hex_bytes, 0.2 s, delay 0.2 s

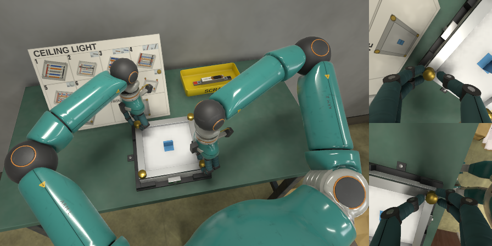R 66 667 337, 2 100 1, 49 0 -87, 23, tips 0 -20 145, 12 18 146, -12 21 147. L -152 669 481, 0 100 1, 72 0 -70, 23, tips 0 21 145, 12 -20 147, -12 -20 146. Base. Camera 738, 1 81 59, 100 -1 0

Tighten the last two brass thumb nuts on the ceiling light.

7F980C79A800800800BD18007CC80080083C80280082280180180279A7FF80081FBBE80083E8008007C88048007C3801800800800
